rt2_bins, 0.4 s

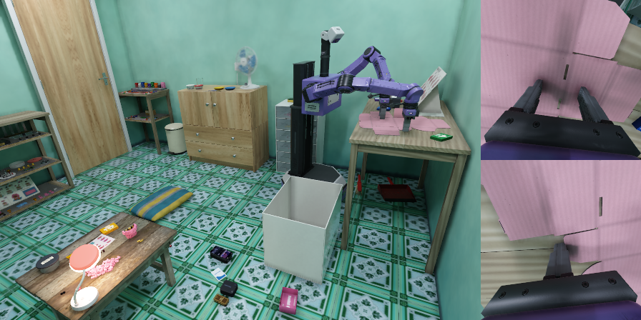R 637 -216 432, -1 4 -100, -32 95 4, 0. L 456 13 434, 0 0 -100, -32 95 0, 70. Base. Camera 871 -1907 950, -60 69 -40, 77 64 -7

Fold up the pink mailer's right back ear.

0 125 137 146 171 143 129 254 128 128 128 128 128 128 65 128 128 128
